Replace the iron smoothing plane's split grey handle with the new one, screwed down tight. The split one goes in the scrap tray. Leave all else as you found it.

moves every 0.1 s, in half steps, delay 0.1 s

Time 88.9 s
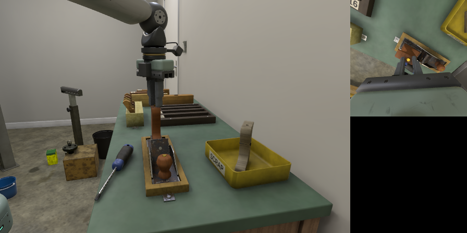C517 R482538399500600500579500439019e410464347

R500500500500394500500
R500500500500394500500e508500494
R500500500500392500500
R498500501500392500500
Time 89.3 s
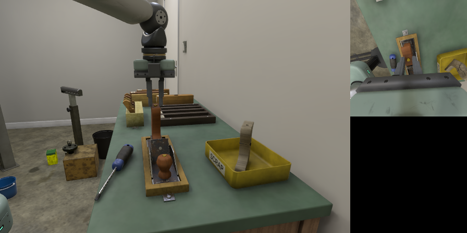C517 R482538399500600500599500516019e412464344

R500500500500394500500
R500500500500394500500
R500500500500402500500
R500500500500440500500
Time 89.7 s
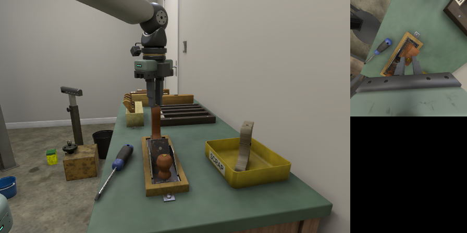C517 R482538399500600500554500584019e415464341

R500500500500480500500
hold
R500500500500500500481
R500500500
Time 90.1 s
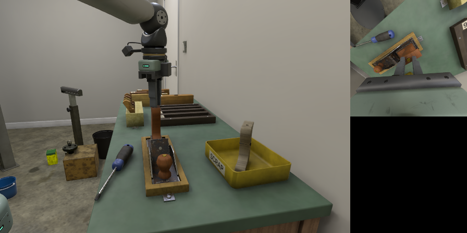C517 R482538399500600500530500595019e416464340

hold
hold
R500500500500508500500
R500500500500546500500
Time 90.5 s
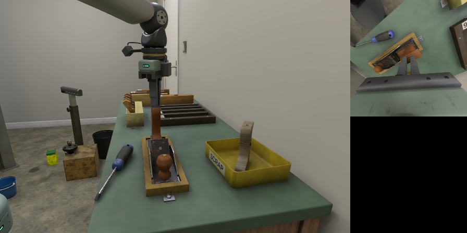C517 R482538399500600500530500595009e416464340

R500500500500586500500
R500500500500604500500
R500500500500608500500e484500518
R500500500500606500500
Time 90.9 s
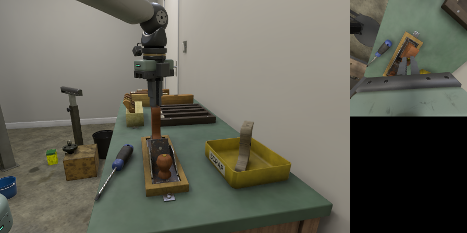C517 R482538399500600500576500565009e415464341

R500500500499606498500
R500500500499606498500
R500500500500606500500
R500500500500606500500
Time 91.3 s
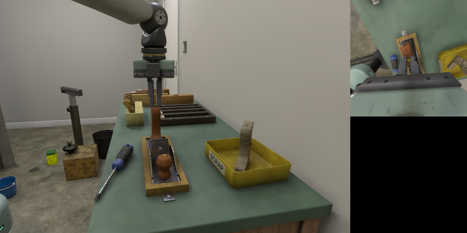C517 R482538399500600500599500489009e412464345

R500500500500606500500
R500500500500608500500
R500500500500608500500e485506520
R500500500500606500500
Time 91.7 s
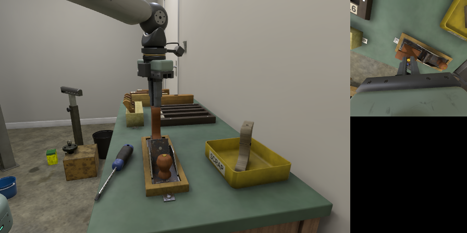C517 R482538399500600500559500419009e409464348

R500500500500606500500
R500500500500606500500
R500500500500606500500
R500500500500606500500
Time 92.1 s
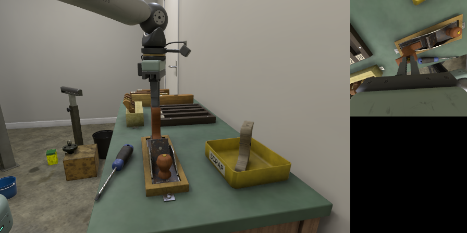C517 R482538399500600500481500402009e407465352

R500500500500608500500e486508524
R500500500500608500500
R500500500500606500500
R500500500500606500500
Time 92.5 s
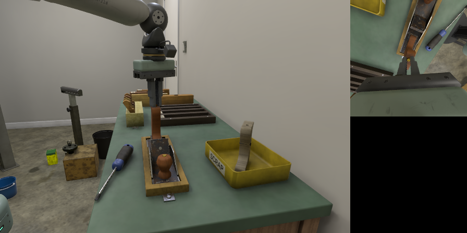C517 R482538399500600500414500448009e403467356

R500500500498606501500
R500500500498606501500
R500500500500606500500e485516530
R500500500500608500500
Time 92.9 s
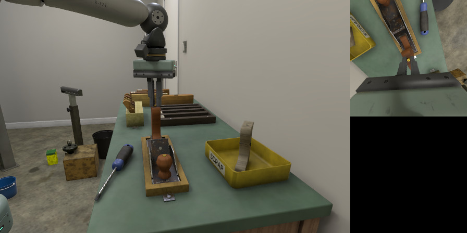C517 R482538399500600500404500527009e401469361

R500500500499602498500
R500500500499562498500
R500500500500520500500
hold
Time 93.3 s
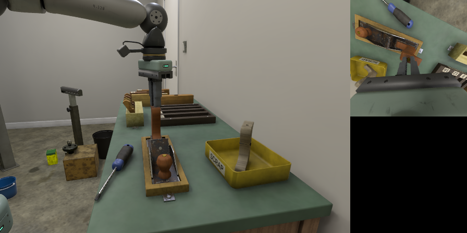C517 R482538399500600500441500581009e398472366

hold
R500500500500500500521
hold
hold
